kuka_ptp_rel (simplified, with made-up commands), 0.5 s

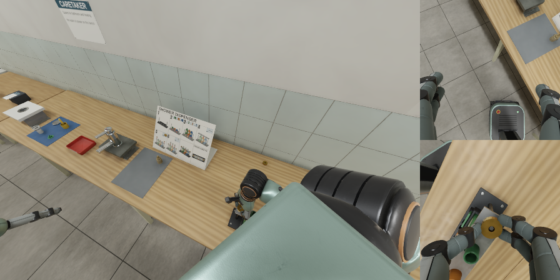R joints -36 30 133 24 -90 44, 238 -299 974, 3 2 -100, 91 -41 2, 20, tips 0 -18 145, 12 19 146, -12 18 146. L joints 17 29 126 34 -112 110, 500 302 1207, 42 -6 -91, -2 -100 5, 126, tips 0 75 145, 12 -74 147, -12 -74 147. Torso joints 916. Base. Head -35 47. Camera 116 -46 1677, 56 -39 -73, -58 -82 0

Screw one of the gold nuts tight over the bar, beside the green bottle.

R: PTP_REL {A1 0.82, A2 -4.68, A3 0.46, A4 -5.06, A5 -2.72, A6 61.71}
R: GRIP(5.0)
L: PTP_REL {A1 -0.03, A2 0.11, A3 0.00, A4 0.11, A5 0.07, A6 0.06}
